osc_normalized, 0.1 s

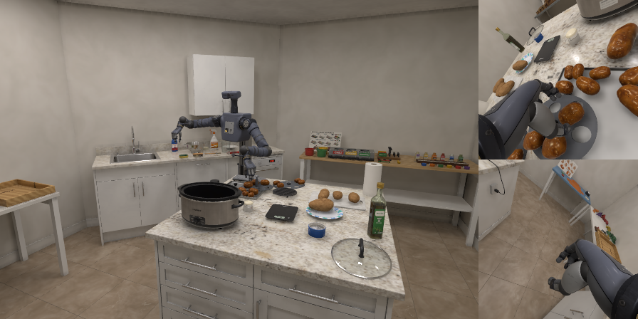R 520 -291 288, 0 -1 -100, 97 26 0, 22, tips 15 21 124, 15 73 126, 7 43 74, -10 40 66, -21 39 59. L 473 586 103, 0 0 -100, -34 -94 0, 60, tips 15 -10 124, 23 -84 125, 6 -85 125, -10 -40 66, -22 -39 60. Base. Camera 1972 1981 715, -69 -69 -22, -71 71 0

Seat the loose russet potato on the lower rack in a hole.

[0.000, 0.000, 0.000, 0.000, 0.000, 0.000, 0.54, 0.000, 0.000, 0.000, 0.000, 0.000, 0.000, 0.000, 0.000, 0.000, 0.000, 0.000, 0.000, 0.000, 0.000, 0.000, 0.000, 0.001, -0.075, 0.000, 0.000, 0.007, -0.25, 0.000, 0.000, 0.000, 0.000, 0.000, 0.000, 0.000, 0.000, 0.000, 0.000, 0.000, 0.000, 0.000, 0.000, 0.000, 0.000, 0.000, 0.000]
